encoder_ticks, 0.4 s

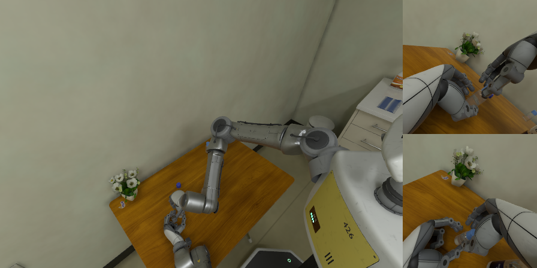R joints 58 48 -92 111 33 -93 136, 593 -229 83, -1 0 -100, 66 -75 0, 36, tips 14 24 134, 25 76 136, 7 76 135, -11 77 131. L joints 48 8 -90 60 76 20 63, 594 -224 31, -21 -95 -25, -98 22 0, 34, tips 15 -26 134, 26 -76 135, 7 -76 135, -11 -44 70. Torso joints 747. Camera 456 247 1017, 4 -74 -67, -100 -5 0
2709,2590,1002,3312,2426,992,3599,36,14,24,134,25,76,136,7,76,135,-11,77,131,2600,2140,1024,2731,2918,2277,2763,34,15,-26,134,26,-76,135,7,-76,135,-11,-44,70,747

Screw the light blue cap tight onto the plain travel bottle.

2710,2613,990,3331,2396,1027,3562,35,14,25,134,25,77,136,7,76,135,-11,77,131,2600,2140,1025,2731,2918,2277,2762,34,15,-25,134,26,-76,135,7,-77,135,-11,-43,71,747
